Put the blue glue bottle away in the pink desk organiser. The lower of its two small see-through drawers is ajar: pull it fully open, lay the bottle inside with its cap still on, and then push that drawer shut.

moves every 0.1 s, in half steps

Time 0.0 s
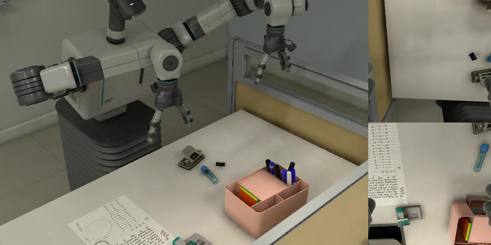C531 R484693558500600500576500565126t500425646i512574647m488574647e388648550 L572682630500600500424500435126t500575645i512426647m488426647e553642721

R497498501 L497496501
R506500505
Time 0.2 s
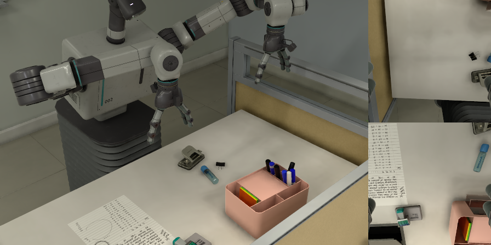C531 R484693558500600500576500565126t500425646i512574647m488574647e388648550 L572681630500600500424500435126t500575645i512426647m488426647e553642721

R523506512500498496500
R549516522499496493500 L497498501
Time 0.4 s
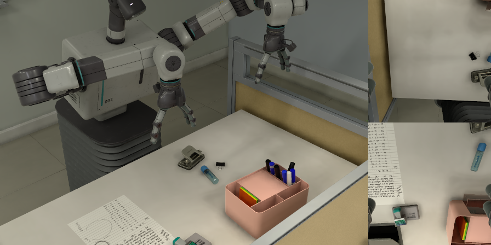C531 R487694559502600500575499566126t500425646i512574647m488574647e390648550 L572681630500600500424500435126t500575645i512426647m488426647e553642721

R571526533498496490500
R585530540499494488500e571508511
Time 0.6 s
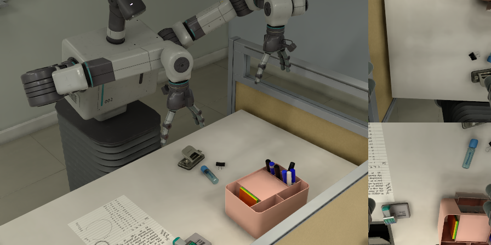C531 R495697563505600500574497567126t500425646i512574647m488574647e395649551 L572682630500600500424500435126t500575645i512426647m488426647e553642721

R594532545500494487500e575508515
R596532546500494487500e580512518
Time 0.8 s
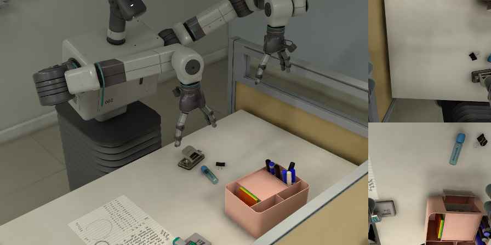C531 R506701568509600500572494569126t500425646i512574647m488574647e403650552 L572682630500600500424500435126t500575645i512426647m488426647e553643721

R597532547500492487500e580518520
R594534545498492486500e578522523
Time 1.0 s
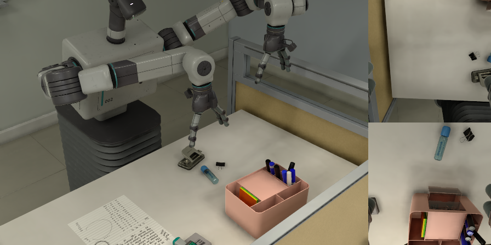C531 R516705572513599500570491571126t500425646i512574647m488574647e411651555 L572681630500600500424500435126t500575645i512426647m488426647e553642721

R595534543498492486500e576524527
R595536543501494485500
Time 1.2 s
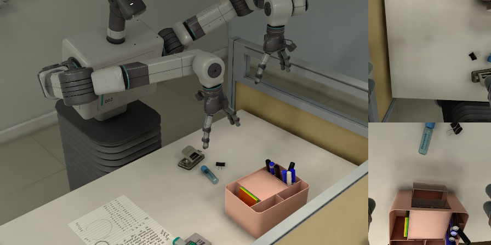C531 R526708577517598500568488573126t500425646i512574647m488574647e419653557 L572682630500600500424500435126t500575645i512426647m488426647e553642721

R592542539501494485500
R584554533501492485500
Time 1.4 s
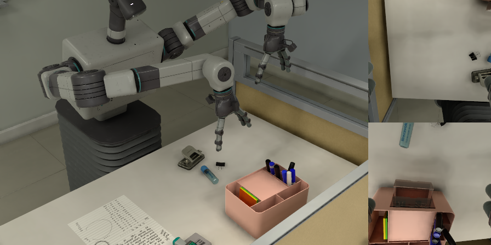C531 R536713581522598501565484574126t500425646i512574647m488574647e426656560 L572682630500600500424500435126t500575645i512426647m488426647e553642721

R574564526500492487500e556544526
R558574513500492487500e540544518
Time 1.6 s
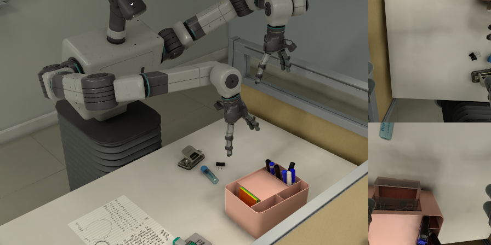C531 R544720583526597502563482576126t500425646i512574647m488574647e432660563 L572682630500600500424500435126t500575645i512426647m488426647e553642721

R543582504499494488500e530550511
R525570495500496491500e519548503
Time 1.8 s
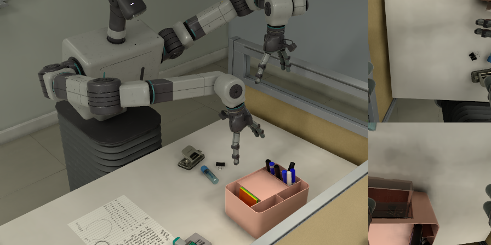C531 R548729584529596503560480577126t500425646i512574647m488574647e435665564 L572681630500600500424500435126t500575645i512426647m488426647e553642721

R510552494501498494500e512538499
R501526494500498496500e501518498
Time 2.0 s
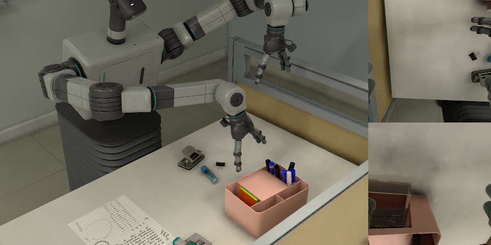C531 R549734583530595503560478577126t500425646i512574647m488574647e436669564 L572682630500600500424500435126t500575645i512426647m488426647e553642721

R496508498
R497498501
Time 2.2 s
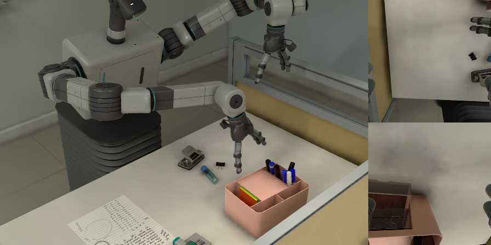C531 R549734583531595503559478578126t500425646i512574647m488574647e436669564 L572681630500600500424500435126t500575645i512426647m488426647e553642721

hold
hold
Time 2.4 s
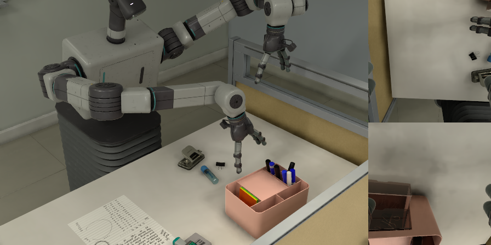C531 R549735583531595503559478578126t500425646i512574647m488574647e436669564 L572682630500600500424500435126t500575645i512426647m488426647e553642721

hold
R496496500
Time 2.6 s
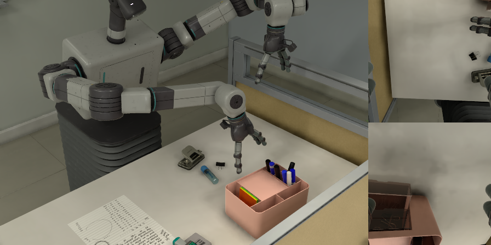C531 R549735583531595503559478578126t500425646i512574647m488574647e436669564 L572682630500600500424500435126t500575645i512426647m488426647e553642721

R493494501
hold
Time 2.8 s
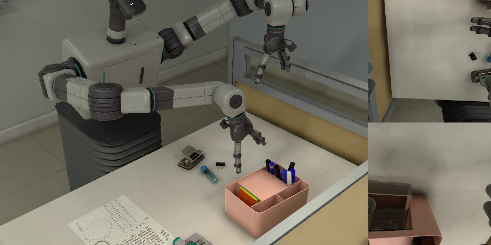C531 R549734583531595503559478578126t500425646i512574647m488574647e436669564 L572682630500600500424500435126t500575645i512426647m488426647e553642721

R496494500
hold
hold
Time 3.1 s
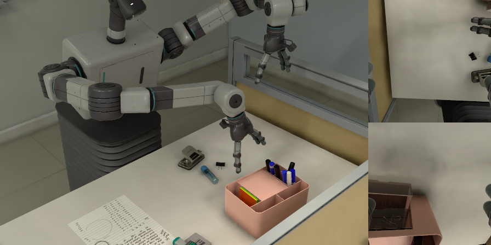C531 R549734583531595503559478578126t500425646i512574647m488574647e435669564 L572682630500600500424500435126t500575645i512426647m488426647e553642721

R505512489
R513528478
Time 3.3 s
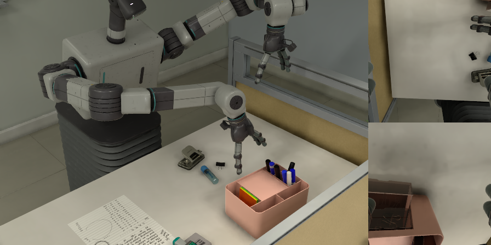C531 R550736581531595503559478578126t500425646i512574647m488574647e436669564 L572681630500600500424500435126t500575645i512426647m488426647e553642721

R520544470500502500500
R521548468
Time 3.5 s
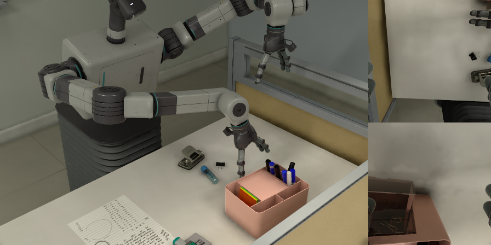C531 R553741578531595503560478577126t500425646i512574647m488574647e438673565 L572682630500600500424500435126t500575645i512426647m488426647e553642721

R514546476
R504536491
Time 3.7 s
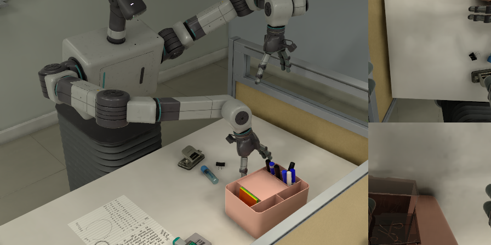C531 R554746576531595503560478577126t500425646i512574647m488574647e440676566 L572682630500600500424500435126t500575645i512426647m488426647e553642721

R493522505
R483512521e493500496
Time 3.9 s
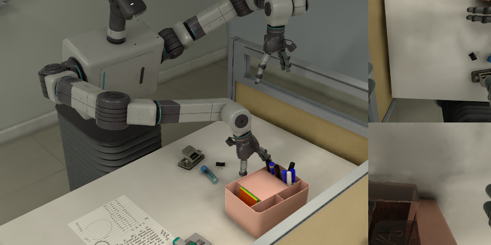C531 R553748577531595503560478577126t500425646i512574647m488574647e440678566 L572682630500600500424500435126t500575645i512426647m488426647e553642721

R473502536e488488492
R465498547
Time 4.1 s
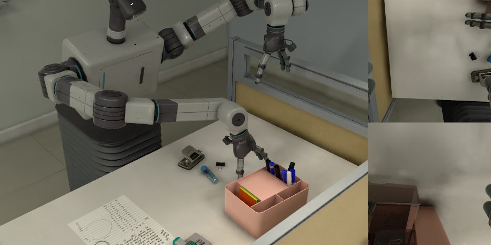C531 R551749581531595503560478577126t500425646i512574647m488574647e438676565 L572682630500600500424500435126t500575645i512426647m488426647e553642721

R464498549
R469496540
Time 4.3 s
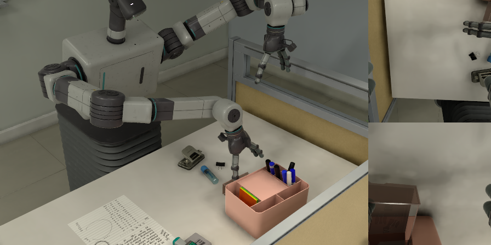C531 R547749586531595503560478577126t500425645i512574647m488574647e436675563 L572681630500600500424500435126t500575645i512426647m488426647e553642721

R476498530
R483498521
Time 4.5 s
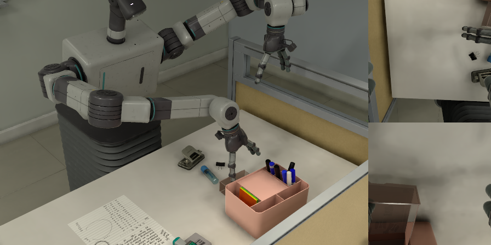C531 R545749588531595503560478577126t500425645i512574647m488574647e435674562 L572682630500600500424500435126t500575645i512426647m488426647e553642721

R491498509
R496496504
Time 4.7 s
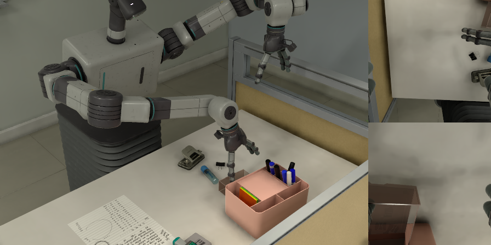C531 R545749589531595503560478577126t500425645i512574647m488574647e435674562 L572682630500600500424500435126t500575645i512426647m488426647e553642721

hold
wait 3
R497480501
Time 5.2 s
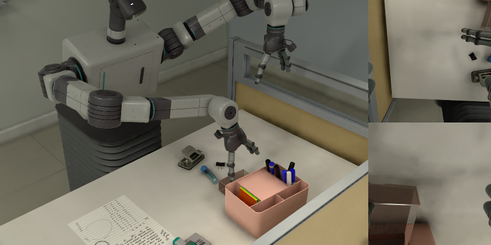C531 R545749589531595503559478577126t500425645i512574647m488574647e435674562 L572682630500600500424500435126t500575645i512426647m488426647e553642721

R497464501
R494450499498502499500e499478502
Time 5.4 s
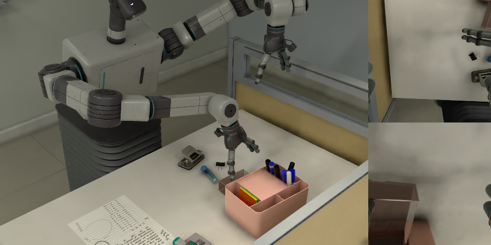C531 R545746589531595503560478577126t500425645i512574647m488574647e434673562 L572682630500600500424500435126t500575645i512426647m488426647e553642721

R488448501498504499500t500503500i500497500m500497500e497476501
R475460505498510504500t500508500i500492500m500492500e494476499
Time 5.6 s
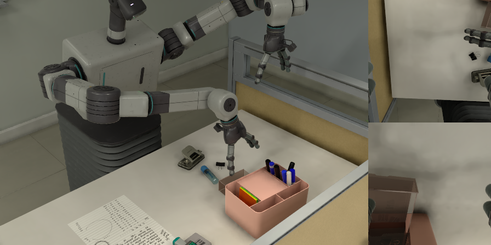C531 R544741589531595502561479577126t500426646i512573647m488573647e433670562 L572682630500600500424500435126t500575645i512426647m488426647e553642721

R459474511496516507500t500512500i500488500m500488500e489472499
R437488513493522510500t500511500i500489500m500489500
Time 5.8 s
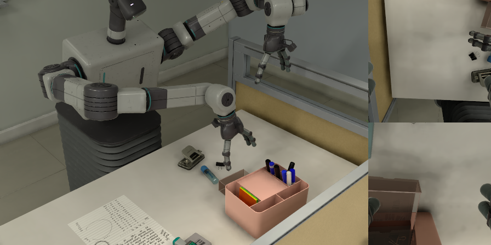C531 R540738590529596499565481574116t500433646i512565647m488565647e432667561 L572682630500600500424500435126t500575645i512426647m488426647e553642721

R422492517492528512500t500508500i500489500m500489500
R412504523493532514500t500506500i500489500m500489500
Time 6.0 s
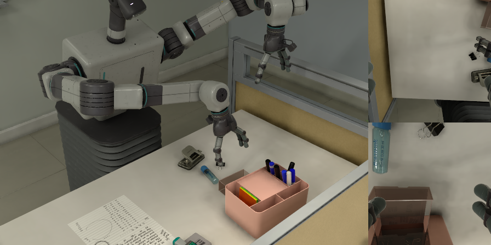C531 R533738592525597494572485568103t500439646i512559647m488559647e429663560 L572681630500600500424500435126t500575645i512426647m488426647e553642721

R413512521494532517500t500505500i500489500m500489500
R416518521494530517500t500506500i500489500m500489500e495482502
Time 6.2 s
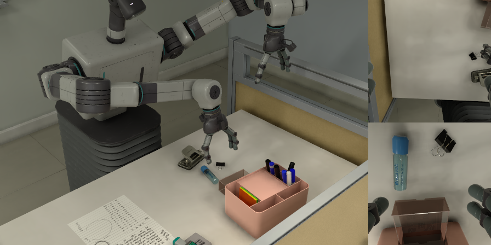C531 R524739594519598489580491559093t500442646i512552647m488552647e427661559 L572682630500600500424500435126t500575645i512426647m488426647e553642721

R427520517495528515500t500507500i500489500m500489500
R445514512496520512500t500508500i500490500m500490500
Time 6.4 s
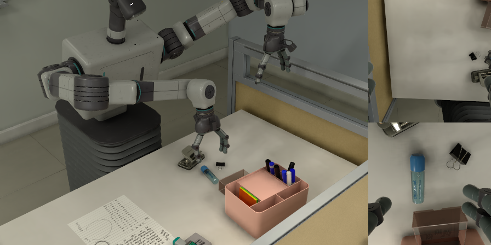C531 R516741596512598485586497551082t500446646i512545647m488545647e426659560 L572682630500600500424500435126t500575645i512426647m488426647e553642721

R464508509499512506500t500509500i500496500m500496500
R482502504501506503500t500509500i500497500m500497500
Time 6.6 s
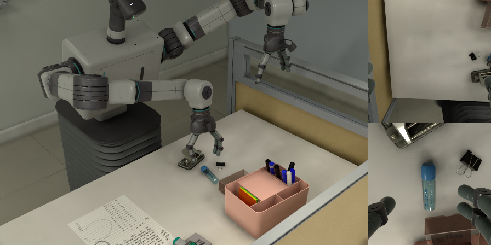C531 R512743596509598484589499546073t500451646i512541647m488541647e426659559 L572682630500600500424500435126t500575645i512426647m488426647e553642721

Rt500509500
Rt500502499i500494499m500494499
